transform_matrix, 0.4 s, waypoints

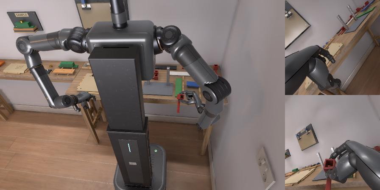R 142 -298 927, 33 91 -27, 87 -18 45, 14, tips 17 24 124, 25 64 125, 6 45 63, -14 43 56. L 102 303 882, 30 -7 -95, -86 41 -30, 32, tips 17 -13 123, 26 -79 125, 6 -44 75, -13 -40 67. Base. Camera -735 -212 1772, 72 13 -68, 11 -99 -7
right matrix: -0.356 0.875 0.328 0.142 0.382 -0.184 0.905 -0.298 0.853 0.448 -0.269 0.927; gripper: 0.014; thumb: 0.017 0.024 0.124; index: 0.025 0.064 0.125; middle: 0.006 0.045 0.063; ring: -0.014 0.043 0.056
left matrix: -0.416 -0.859 0.298 0.102 -0.907 0.414 -0.075 0.303 -0.059 -0.301 -0.952 0.882; gripper: 0.032; thumb: 0.017 -0.013 0.123; index: 0.026 -0.079 0.125; middle: 0.006 -0.044 0.075; ring: -0.013 -0.040 0.067
base: 0.000 0.000 0.000

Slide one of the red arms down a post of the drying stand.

right matrix: -0.077 0.989 0.130 0.269 0.556 -0.065 0.828 -0.289 0.827 0.136 -0.545 0.956; gripper: 0.000; thumb: 0.022 0.049 0.116; index: 0.023 0.040 0.116; ring: -0.013 0.043 0.056
left matrix: -0.416 -0.859 0.298 0.102 -0.907 0.414 -0.075 0.304 -0.059 -0.301 -0.952 0.883; thumb: 0.017 -0.013 0.124; index: 0.027 -0.080 0.125; ring: -0.013 -0.040 0.066
